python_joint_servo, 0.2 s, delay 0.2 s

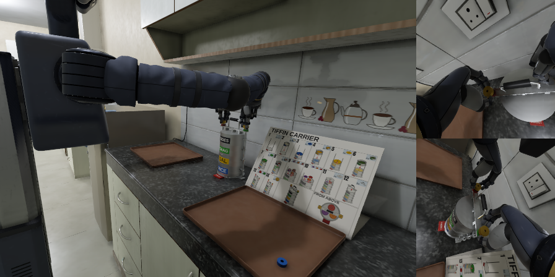R joints 85 22 -72 53 95 -67 -31, 703 -107 268, 0 0 -100, 54 84 0, 28, tips 15 25 124, 24 68 125, 6 68 125, -10 41 63, -22 41 57. L joints 90 10 -85 62 52 -84 74, 705 49 269, 0 -1 -100, -93 -36 0, 24, tips 16 -27 124, 24 -67 125, 6 -65 125, -10 -43 56, -22 -42 51. Torso joints 799. Base. Camera -26 -743 426, 61 76 -23, 78 -62 4
right.servo_j([1.477, 0.390, -1.255, 0.923, 1.652, -1.177, -0.540])
right.gripper.move(0.028)
right.move_thumb(0.015, 0.025, 0.124)
right.move_index(0.024, 0.068, 0.125)
right.move_middle(0.006, 0.068, 0.125)
right.move_ring(-0.010, 0.041, 0.063)
right.move_little(-0.022, 0.041, 0.057)
left.servo_j([1.569, 0.168, -1.481, 1.088, 0.912, -1.458, 1.296])
left.gripper.move(0.024)
left.move_thumb(0.016, -0.027, 0.124)
left.move_index(0.024, -0.067, 0.125)
left.move_middle(0.006, -0.065, 0.125)
left.move_ring(-0.010, -0.043, 0.056)
left.move_little(-0.022, -0.042, 0.051)
torso.move(0.799)
base.move(0.000, 0.000, 0.000)

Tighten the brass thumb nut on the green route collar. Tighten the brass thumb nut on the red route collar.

right.servo_j([1.484, 0.370, -1.253, 0.872, 1.695, -1.204, -0.640])
right.move_index(0.024, 0.069, 0.125)
right.move_ring(-0.010, 0.041, 0.065)
right.move_little(-0.021, 0.040, 0.059)
left.servo_j([1.602, -0.039, -1.536, 0.776, 0.926, -1.670, 1.624])
left.gripper.move(0.023)
left.move_little(-0.021, -0.041, 0.051)
